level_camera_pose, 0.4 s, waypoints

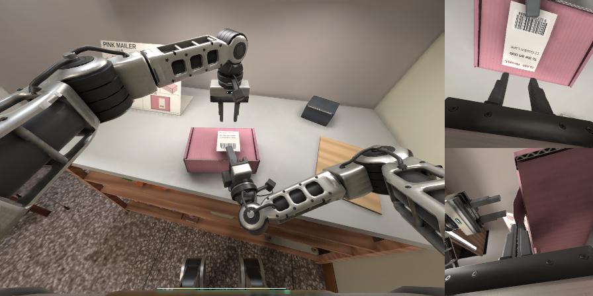R 23 360 305, -23 0 97, 0 100 0, 0. L 21 312 414, 0 100 3, -100 0 2, 36. Base. Head 0 49. Camera 458, 0 75 66, 100 0 0
R506590326477500597500600500000 L505578354500600503400500502036 B500500500 E500500

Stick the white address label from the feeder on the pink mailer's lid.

L505590353500600503400500502036
